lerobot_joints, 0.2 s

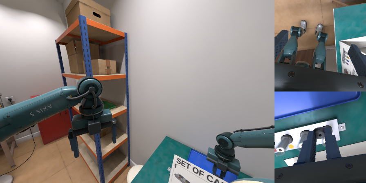R joints 30 112 -71 107 101 -48 63, 228 -565 112, 0 0 -100, -93 -36 0, 17. L joints 98 4 -72 84 -83 109 -98, 415 -43 372, 0 0 -100, 0 -100 0, 110. Torso joints 455. Base. Camera 112 -44 633, 86 -45 -24, -47 -88 0
{"right_j1.pos": 29.9, "right_j2.pos": 112.1, "right_j3.pos": -71.4, "right_j4.pos": 106.7, "right_j5.pos": 100.7, "right_j6.pos": -48.0, "right_j7.pos": 63.1, "right_grip.pos": 15, "left_j1.pos": 98.3, "left_j2.pos": 4.5, "left_j3.pos": -72.3, "left_j4.pos": 84.3, "left_j5.pos": -83.3, "left_j6.pos": 108.9, "left_j7.pos": -97.7, "left_grip.pos": 100, "t1.pos": 454.6, "forward.pos": 0.0, "left.pos": 0.0, "turn_left.pos": 0.0}

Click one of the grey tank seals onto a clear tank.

{"right_j1.pos": 29.4, "right_j2.pos": 107.2, "right_j3.pos": -63.0, "right_j4.pos": 107.6, "right_j5.pos": 96.4, "right_j6.pos": -55.0, "right_j7.pos": 71.3, "right_grip.pos": 0, "left_j1.pos": 98.2, "left_j2.pos": 4.5, "left_j3.pos": -72.3, "left_j4.pos": 84.3, "left_j5.pos": -83.3, "left_j6.pos": 108.9, "left_j7.pos": -97.7, "left_grip.pos": 100, "t1.pos": 454.6, "forward.pos": -0.1, "left.pos": 0.0, "turn_left.pos": 0.0}
